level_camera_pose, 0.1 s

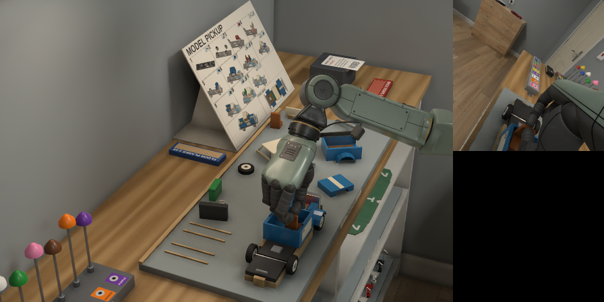R 112 838 1181, -5 100 -7, -56 -8 -83, 0, tips 23 44 128, 25 66 130, 8 54 76, -13 52 67. Camera 937, -1 50 87, 100 2 0
R528709545495600493444492417000t500500500i500500500m500500500r500500500

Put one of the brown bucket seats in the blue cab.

R528711545495600493444492417000t501505498i501494497
